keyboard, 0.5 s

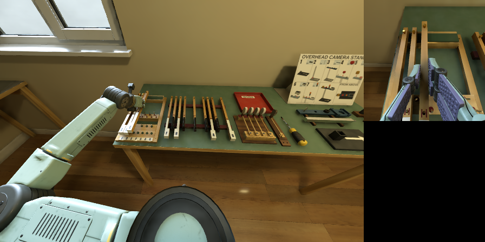R -238 443 555, 3 69 72, 100 0 -5, 14. Camera 518, 0 73 69, 100 0 0

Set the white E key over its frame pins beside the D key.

> f11 x6
